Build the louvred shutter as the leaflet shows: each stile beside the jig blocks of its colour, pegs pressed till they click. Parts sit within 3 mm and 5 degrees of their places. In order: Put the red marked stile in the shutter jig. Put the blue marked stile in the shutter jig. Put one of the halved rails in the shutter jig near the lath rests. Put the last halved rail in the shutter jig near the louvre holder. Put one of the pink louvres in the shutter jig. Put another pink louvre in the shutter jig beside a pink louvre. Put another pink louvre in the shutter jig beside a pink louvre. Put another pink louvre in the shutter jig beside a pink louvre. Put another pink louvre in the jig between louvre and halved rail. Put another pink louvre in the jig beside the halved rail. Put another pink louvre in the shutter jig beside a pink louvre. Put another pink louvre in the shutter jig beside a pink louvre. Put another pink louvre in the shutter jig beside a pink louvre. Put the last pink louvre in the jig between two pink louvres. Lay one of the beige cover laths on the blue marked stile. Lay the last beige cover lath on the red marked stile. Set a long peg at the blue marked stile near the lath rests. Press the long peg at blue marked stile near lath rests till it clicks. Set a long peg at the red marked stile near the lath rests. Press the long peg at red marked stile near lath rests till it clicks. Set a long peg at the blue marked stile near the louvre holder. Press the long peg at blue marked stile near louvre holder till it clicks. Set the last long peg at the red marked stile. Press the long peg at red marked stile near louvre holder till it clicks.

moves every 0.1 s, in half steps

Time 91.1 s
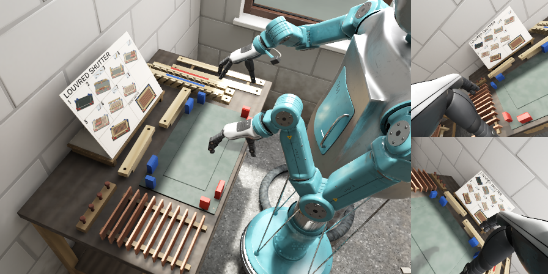C549 R540684476500600500401500516096t515488623i521606624m504606625e608668521 L530682392500600500599500484096t515512623i521394624m504394625e588689358

hold
B500496503
B502484512
B503469524
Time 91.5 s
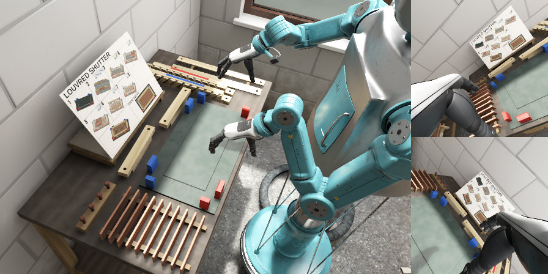C549 R538684477500600500401500514096t515488623i521606624m504606625e606668523 L531682393500600500599500486096t515512623i521394624m504394625e589689360

B505455533
B506447539
B507444542
B507446541
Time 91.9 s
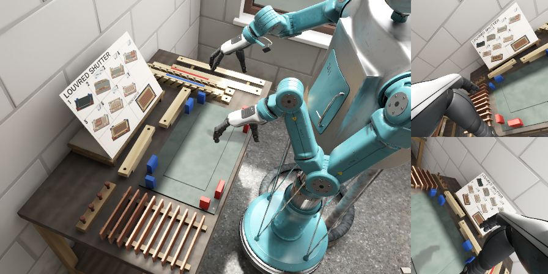C549 R531684490500600500400500502096t515488623i521606624m504606625e594668542 L534682405500600500600500498096t515512623i521394624m504394625e595689377

B506453536
B504465527
B502480516
hold
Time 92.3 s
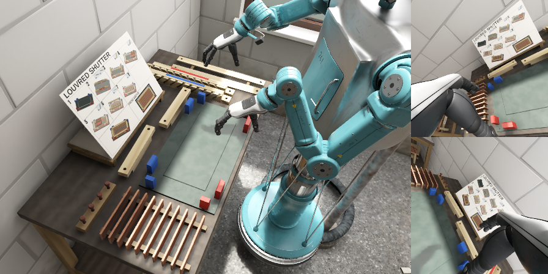C549 R526684497500600500400500495096t515488623i521606624m504606625e584668554 L535682413500600500600500505096t515512623i521394624m504394625e599689390

hold
hold
hold
hold
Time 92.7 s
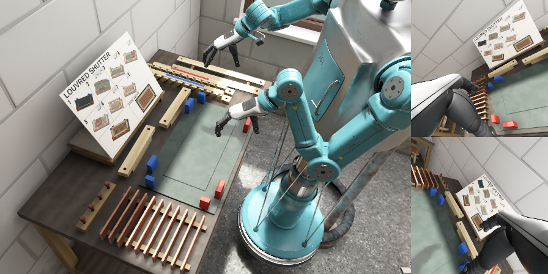C549 R527684496500600500400500495096t515488623i521606624m504606625e584668554 L535682411500600500600500505096t515512623i521394624m504394625e599689390

hold
hold
hold
hold
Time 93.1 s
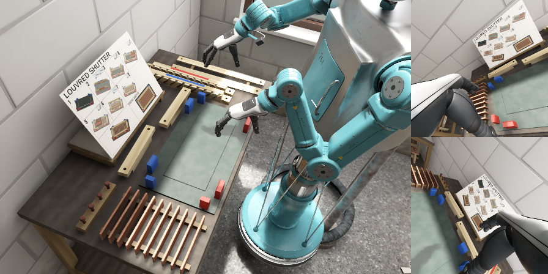C549 R527684496500600500400500495096t515488623i521606624m504606625e584668554 L535682411500600500600500505096t515512623i521394624m504394625e599689390

R493496514500494500500t500501501i500499501m500498500 L486496491t500499500i500501500m500502500e486494482
R485494533500484500500t500507501i500493501m500493500 L469490477t500493501i500507501m500507500e469486459
R471488561500470500500t500511501i500488501m500488500 L440482454t500489501i500512501m500512500e445470425
R461484588500456500500t500515501i500486501m500488500 L417476436t500485501i500514501m500512500e431452399
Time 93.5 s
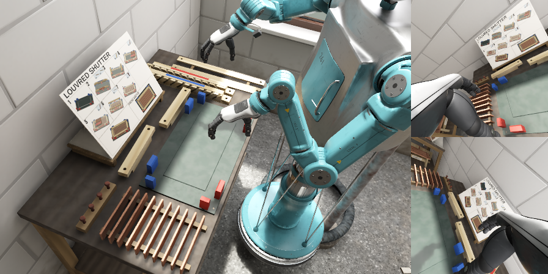C549 R522683504500600500402500480085t515496624i521596626m504597625e587664561 L526680405500600500600500505085t515504624i521404625m504403625e592686382

R451478608500446500500t500513500i500488500m500488500 L402470423t500487500i500512500m500512500e431442408
R446474614498442499500t500512500i500489500m500488500 L395468417t500488500i500511500m500512500e441444439
R444472618498442499500t500513500i500489500m500488500 L392468416t500487500i500511500m500512500
R445472620499442502500t500507500i500489500m500488500e486466511 L391468417t500493500i500510500m500511500
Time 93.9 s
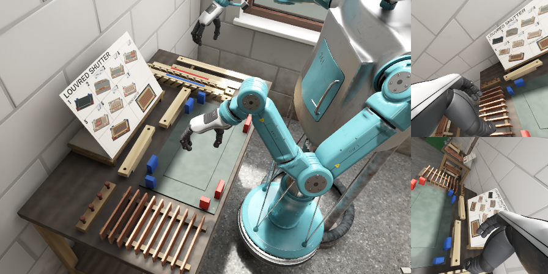C549 R513678525501600500415501447059t515510624i521583626m504585625e592650573 L508674390501600500600499505059t515490624i521417626m504415625e579674368

R445474620499442502500t500505500i500495500m500495500 L396470420t500495500i500505500m500505500
R445476616500442500500t500503500i500496500m500495500 L406472427t500497500i500503500m500504500
R451478603502446501500t500503500 L430480447t500501500m500501500
R459482591502452501500t500499500i500499500m500499500 L456488466t500494499i500506499m500503499
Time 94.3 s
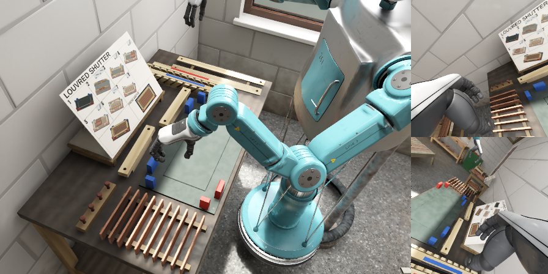C549 R501672551500600499446499416046t515516624i521576626m504577625e580645569 L488668375501600500600499505048t515486624i521423626m504422625e569663364

R468486571502462501500t500507499i500494499m500497499 L477494483t500498500i500501500m500501500
R478488551503474499500t500502500i500499500m500499500 Lt500493499i500504499m500503499
R488494530504484500500t500506499i500496499m500498499 L498500499t500501500i500497500m500500501
Rt500499500i500503500m500501500 Li500498500
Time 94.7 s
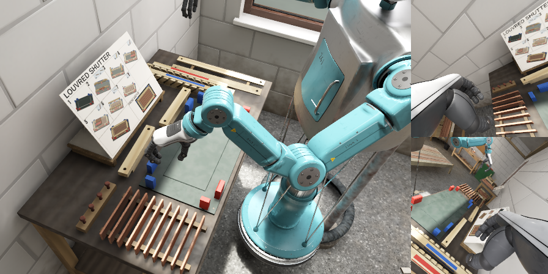C549 R497670560499600499462499408039t515520624i521573625m504575625e568636562 L486668373500600500600500505042t515481624i521425625m504424625e568661364

hold
Rm500501501
hold
hold
R500506500 L500506500
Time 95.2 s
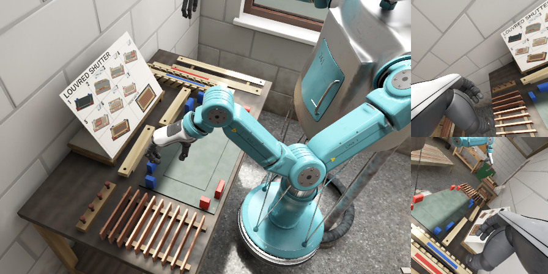C549 R497670560500600500462500408043t515518624i521576625m504576626e568636562 L486668373500600500600500505045t515483624i521423625m504423626e568661364

R500516500e495518496 L500516500e498516499
R500526500e494532495 L500526500e496528498
R498538499e495544497 L498536499e496538498
R497542501e496546498 L498542499e496542498
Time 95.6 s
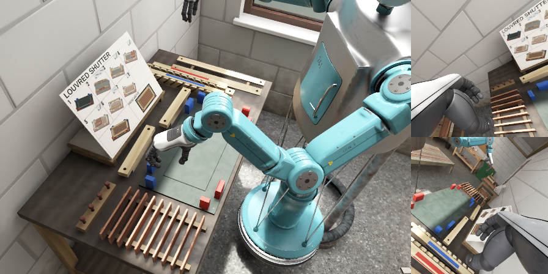C549 R496675560500600500462500408043t515518624i521576625m504576626e567642562 L486673373500600500600500505045t515483624i521423625m504423626e568666364

R500552500501500498500e496552498 L500552500e501550498
R500550500e497552501 L500550500e499550497
R500548500e497554501 L500548500e496550498
R500544500e499552502 L500544500e495548497
